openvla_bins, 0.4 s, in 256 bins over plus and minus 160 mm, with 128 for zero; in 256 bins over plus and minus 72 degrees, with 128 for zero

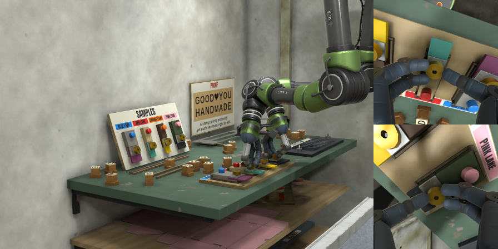R 306 112 1834, -2 98 20, -46 -19 87, 17, tips 0 -18 129, 12 15 130, -12 17 130. L 202 136 1687, 3 98 20, -40 20 -89, 17, tips 0 17 129, 12 -18 131, -12 -16 129. Base. Camera 435, -1 -99 -16

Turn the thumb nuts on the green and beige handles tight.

128 129 128 129 217 142 3 128 131 127 128 126 127 128 126 127 128 129 128 129 217 142 2 128 125 127 128 131 127 128 130 127 128 128 128
